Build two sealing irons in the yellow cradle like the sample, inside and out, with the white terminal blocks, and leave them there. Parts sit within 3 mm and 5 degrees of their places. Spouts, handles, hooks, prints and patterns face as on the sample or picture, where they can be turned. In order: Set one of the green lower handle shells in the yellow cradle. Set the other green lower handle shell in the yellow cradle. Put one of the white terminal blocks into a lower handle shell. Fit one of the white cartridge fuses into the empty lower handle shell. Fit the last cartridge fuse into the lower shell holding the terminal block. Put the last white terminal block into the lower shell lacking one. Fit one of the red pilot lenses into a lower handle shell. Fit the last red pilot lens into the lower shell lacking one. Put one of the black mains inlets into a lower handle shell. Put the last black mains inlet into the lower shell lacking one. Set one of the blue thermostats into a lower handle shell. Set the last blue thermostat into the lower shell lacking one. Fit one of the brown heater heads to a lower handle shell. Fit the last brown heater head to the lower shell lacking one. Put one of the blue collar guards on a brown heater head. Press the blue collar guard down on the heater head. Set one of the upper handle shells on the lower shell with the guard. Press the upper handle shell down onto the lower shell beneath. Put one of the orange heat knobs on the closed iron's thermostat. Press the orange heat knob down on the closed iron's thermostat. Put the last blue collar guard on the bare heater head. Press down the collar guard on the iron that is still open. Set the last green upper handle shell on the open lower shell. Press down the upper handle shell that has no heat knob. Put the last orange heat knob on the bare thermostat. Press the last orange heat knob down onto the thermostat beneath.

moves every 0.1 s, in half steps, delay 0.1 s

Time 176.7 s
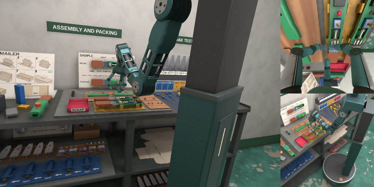C516 R465563501481598494481490402049t500468653i527516653m470518652e505543444

R477524468
R492524488
R498514499499500502500
hold
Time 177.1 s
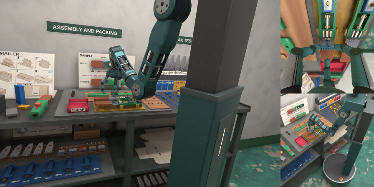C516 R460567493481598494483490402049t500468653i527516653m470518652e506544438

hold
R500500500
R500502500
R499506502501500498500
R499508502502502496500
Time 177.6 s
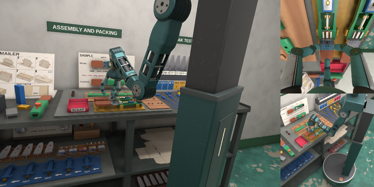C516 R460569493481598494483490402049t500468653i527516653m470518652e506544438

R499510502
R500512500
R500514500
R500512500
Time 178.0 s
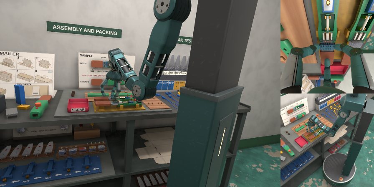C516 R460571493482598494482491402049t500468653i527516653m470518652e506545437

hold
hold
hold
Rt500501500i499500500
Rt500501500
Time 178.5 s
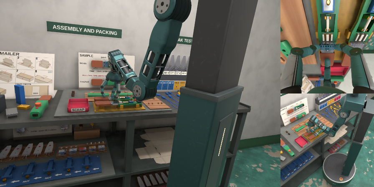C516 R460572493482598494482491402050t500468653i528516653m470518652e507545437

Rt500499500i501500500m499501500
Rt500499500i501500500m498501500
Rt500498500i501501500m497502500
Rt500497500i502501500m497502500
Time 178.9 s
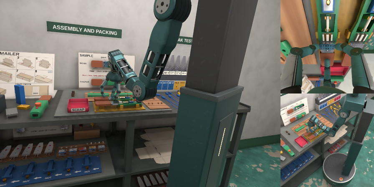C516 R460572493482598494482491402053t500466653i529517653m468518652e507545437

Rt500495499i504503499
Rt500497499m499500500
Rm501500500
Ri501500500
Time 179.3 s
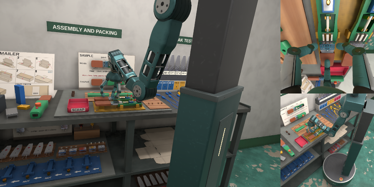C516 R460572493482598494482491402061t500462652i533519652m466520652e507545437

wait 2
R500494500
R500482500
R495478511
R486484531
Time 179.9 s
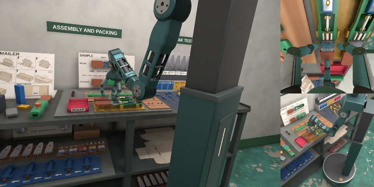C516 R460570493482598494482491402060t500462652i533519653m467519652e506545437

R483494538
R485500533
R491506520
R497512507
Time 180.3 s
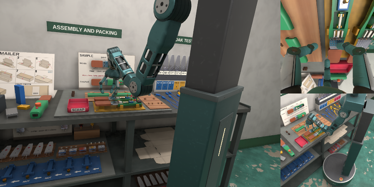C516 R457569500482598494482491402060t500462652i533519653m467519652e502542443

R500516500
R503522497
R503530497
R503534499
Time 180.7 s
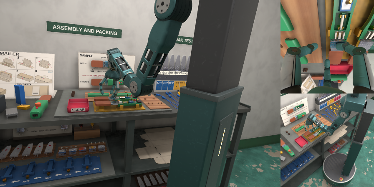C516 R457571500482598494482491402058t500462652i530517650m467519652e503542443

R500534500i504502504
Ri505503505
R496522505i507504506
R495508506i508505507
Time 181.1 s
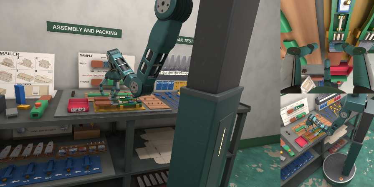C516 R457571500483598494481491402057t500462652i529517648m467519652e503542442

R495496506i509505507
R496486505i508505506
R499482502i507504504
R501484498
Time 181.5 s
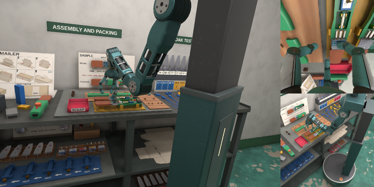C516 R456569501483598494481490402063t500462652i536521655m467519652e502542444

R501488498i497498497
Ri495497496
hold
hold
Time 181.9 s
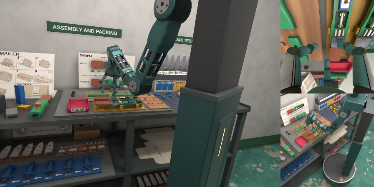C516 R456567501482598494482491402061t500462652i533519653m467519652e501542444

hold
R504496515t500497500i503502500m497502500
R508492532501502498500
R513494563502502496500m498501500
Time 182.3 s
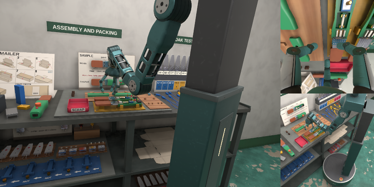C516 R457566503482598495481491402063t500460652i534520652m466520652e501541445

R519500590500502496500
R523508605501502494500
R525514610502500495500
R522524598502498495500
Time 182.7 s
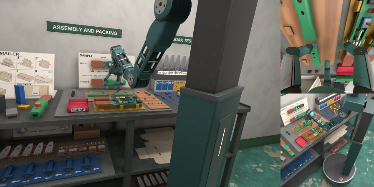C516 R461567522486599495480492402066t500459652i536521652m464521652e499536455

R519530579
R512530547503500497500
R504528521
R500518504
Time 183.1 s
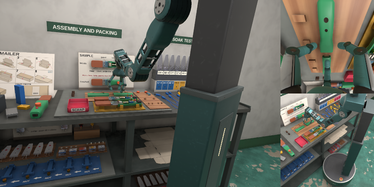C516 R464573536489599495481493402066t500459652i536521652m464521652e498530465

hold
hold
hold
R498510499
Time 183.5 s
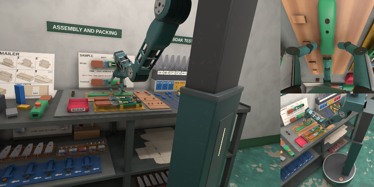C516 R464574536489599496481494402066t500459652i536521652m464521652e499531465

R500520500
R500524500
R500522500
hold
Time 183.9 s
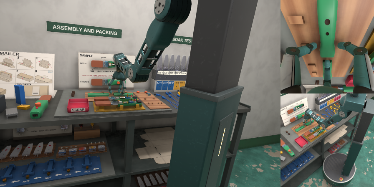C516 R464578536489599496480494402066t500459652i536521652m464521652e499531464

R500504500
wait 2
Rt500505500i495497500m505497500
Rt500510500i491495500m509495500
Rt500507499i491495498m509495498
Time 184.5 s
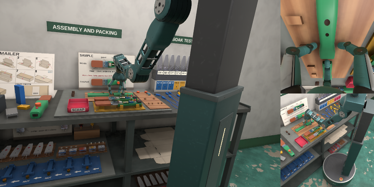C516 R464579536489599496480494402064t500460652i535520652m465520652e499531464

Rt500517494i478487491m522487491
Rt500527488i467481482m533481482
Rt500527488i467481481m532481481
Ri468482482m531482482
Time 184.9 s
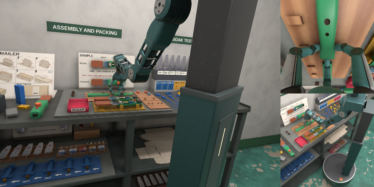C516 R464579536489599496481494402044t500469651i526515651m475515651e499531464

Rt500525489i469482483m529483483
R500492500t500524490i471483484m528484485
R501476498i471483485m527484485
R503458479t500523491i472483486m527485486
R510444449500502500500t500522491m526485486
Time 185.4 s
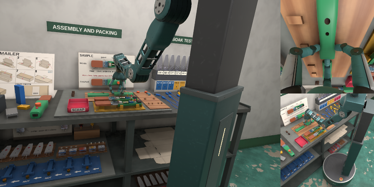C516 R464577536489599496480494402044t500469651i527515651m475515651e499531464

R514442421i473484486m526485487
R518448403501500498500m525486487
R520460393500500496500t500521492i474484487m524486488
R521472391t500520492i475485487
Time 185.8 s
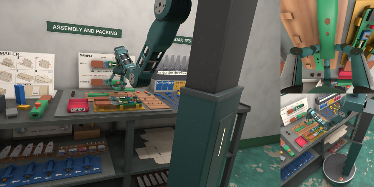C516 R468565519489599498480496402044t500469651i527515651m475515651e502539452

R519486399i475485487
R517506413499498497500m523487489
R511520441
R506528472t500520493i476485488
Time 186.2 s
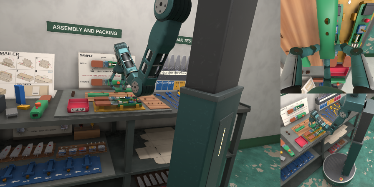C516 R471562501490600498480496402044t500469651i527515651m475515651e506543442

R502524495
hold
Rt500519492i477485488m522487490
Rt500518493i478486489m520488491
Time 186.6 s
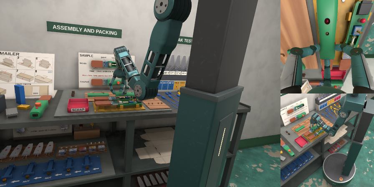C516 R472567497491600497480496402044t500469652i527515651m475515651e508545438

Rt500517493i479486490m519489491
R498502499t500516494i480487491m519489492
R498508499500498496500i480487491m518489492
R500510500i480487491
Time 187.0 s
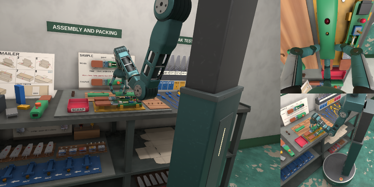C516 R472567497491600497480496402045t500469652i527515651m475515651e508545438

R500510500i481487491
R500508500i481487491m518490493
R498508499i481487491
R498508499i481487491
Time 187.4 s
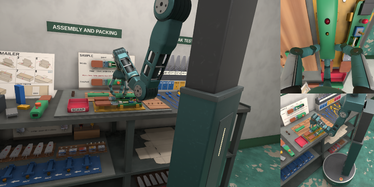C516 R472569497493600497481496402045t500469652i527515651m474515651e508545438

R498508499t500515494i481487491
R498508499i482487491
R501508498i482487492m517490493
Ri482487492
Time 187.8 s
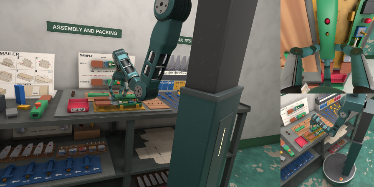C516 R471571497493600497481496402045t500469652i527515651m474515651e509545437

R500502500i482487491
Ri482487491
Ri482487491
Ri482487491
Rt500508498i490493497m509495497
Rt500499500i499500500m501500500
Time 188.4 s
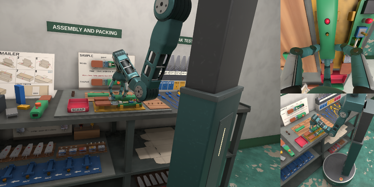C516 R471572497493600497481496402045t500469652i527516652m474515651e509545437

Ri501500500m499500500
Rt500499500i501501500m499501500
Rt500499500i501501500m498501500
Rt500498500i502501500m498501500
Rt500497500i503502500m498501500
Rt500498500i502501500m498501500
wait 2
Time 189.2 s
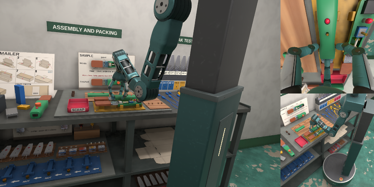C516 R471572497493600497481496402055t500464652i531518652m470517652e509545437

R500494500
R500484500
R503476497m498501500
R508474493t500499500i501501500
R518480484m498501500
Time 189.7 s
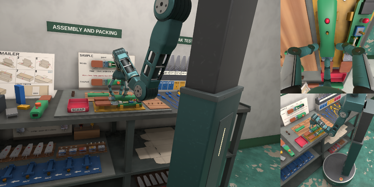C516 R472569497493600497481496402055t500464652i531518652m470518652e508545438

R529490474t500499500
R531500470t500499500m499501500
R523504478
R514506489m499500500
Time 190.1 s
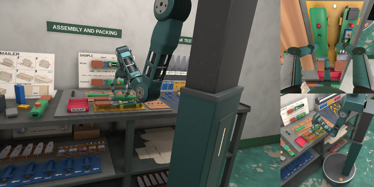C516 R477566492493600497481496402059t500462652i532519652m468519652e512546433

R505512498
R499516502
R499522502
R499528502t500498501m500500501
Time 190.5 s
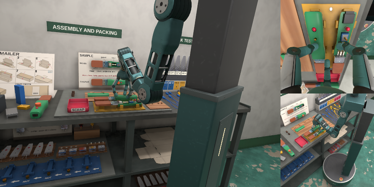C516 R478568491493600498481497402058t500464651i532519652m467519652e513547432

R500532500
R500534500t500495503
Rt500493504
R498522495t500491505
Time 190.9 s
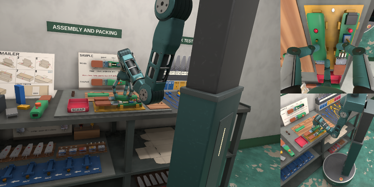C516 R479569492493600501480500402056t500468649i532519652m467519653e514547431

R498510490t500489505
R498498490t500488505
R498486495t500489504
R498482499
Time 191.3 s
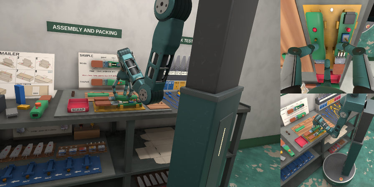C516 R478568491493600499481498402060t500461654i532519652m467519653e513547432

R500482500t500500499
R501488498t500505498
Rt500506498
hold
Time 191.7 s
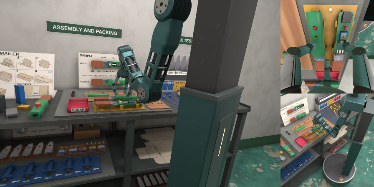C516 R478565491493600497481496402062t500458654i532519652m467519653e512546434

Rt500502499
hold
R503496508t500507500i496498501m505497500
R509490519500502500500t500512500i491495500m510494500
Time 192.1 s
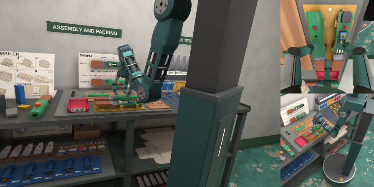C516 R478565491493600497481496402059t500462653i532519652m467519653e512546434

R520488544500506500500t500512500i490494500m511494500
R535490573501508498500t500502500i495497500m505497500
R545494595502508496500t500509497i489494496m511494496
R550498604502506496500t500503500i498499500m502499500
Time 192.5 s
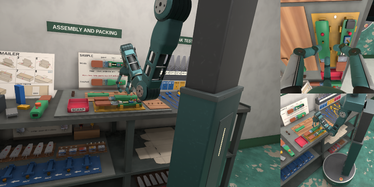C516 R482563499493600497477496403037t500474653i524514653m477513653e511545440

R551502606502504496500t500502499i497498499m503498499
R552506605502504496500t500511495i485492493m515491492
R550506604t500501501i500500501m500500501
R550508604503500497500t500503500i497498499m504498499
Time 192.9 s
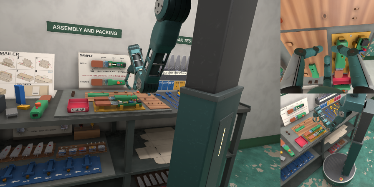C516 R493563522496600498474496404021t500480650i516509650m485509650e511540454

R551512606503498497500t500509497i489494495m511494495
R549514606503496497500t500497501i504502502m495503502
R549516606503494497500
R550518604503494497500i510506505
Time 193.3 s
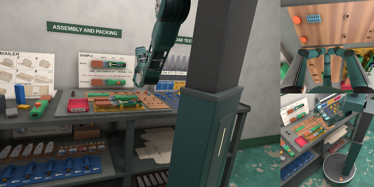C516 R505566546498600498475498403012t500483650i512507649m489507649e515530472

R546524598503494497500
R540528586503494497500
R529530566503494497500
R514528537
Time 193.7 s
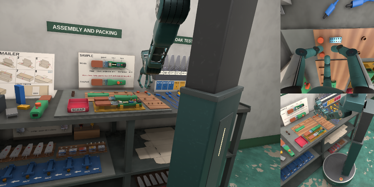C516 R515571566500600499479498402027t500478652i519511652m481511652e518517485

R502522514
R499512502
hold
hold
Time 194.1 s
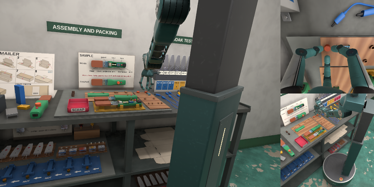C516 R516574569500600500480500402027t500478652i519511652m481511652e518515486

hold
R497510501
R497518501
R498522499
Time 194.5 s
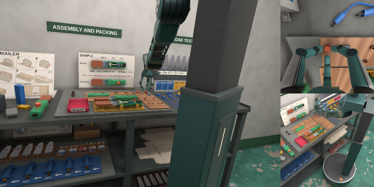C516 R516576569500600500480500402027t500478652i519511652m481511652e518515486

R500522500
hold
R500504500
hold
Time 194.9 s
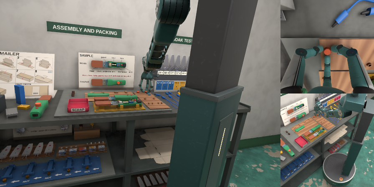C516 R516580569500600500480500402027t500478652i519511652m481511652e518515486

hold
Rt500504500i496498500m503498500
hold
Rt500504500i496498500m504498500
Rt500505498i493496496m506497497
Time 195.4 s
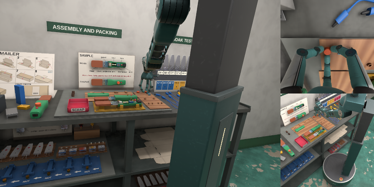C516 R516580569500600500480500402022t500481652i516509653m483510652e518515486

Rt500513494i483490490m516491491
Rt500516491i479488486m520488487
Rt500515492i481489488m519489488
hold
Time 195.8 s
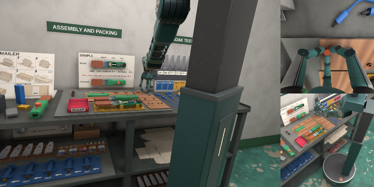C516 R516580569500600500480500402016t500483651i513508651m485508651e518515486

R500492500t500515492i481489488m519489488
R500478500t500516492i480489488m520488488
R493464486500498500500t500516491i480488487m521488487
R481456460500496500500
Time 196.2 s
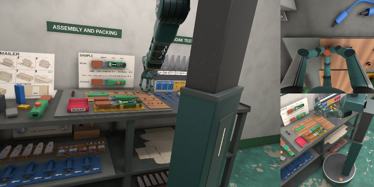C516 R516578569500600500480500402016t500483651i513508651m485508651e518516486

R467456432500494500500t500518490i478487485m523487485
R461458412500492500500t500520489i475486483m525485483
R457464401500490500500t500521488i474485482m526484481
R454470398497488501500
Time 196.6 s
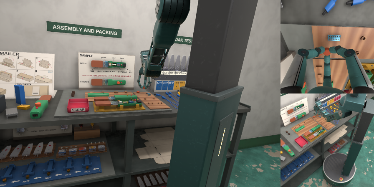C516 R510568557500600501484501401016t500484651i513508651m486508651e516527475

R452474397497486501500i475485482
R453478400498486499500
R452482397498484499500
R452484397497482501500
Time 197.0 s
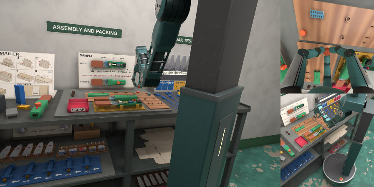C516 R499562533500600502495501400016t500484651i513508651m486508651e513539457

R452488397497482501500i476486483m525484482
R451492399498480499500
R455500405498480499500
R462510419498482499500
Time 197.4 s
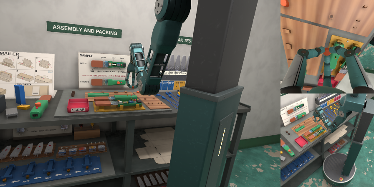C516 R489560511500600502509502400016t500484651i513508651m486508651e512544444

R473520444497486501500
R487526475
R496522494
hold
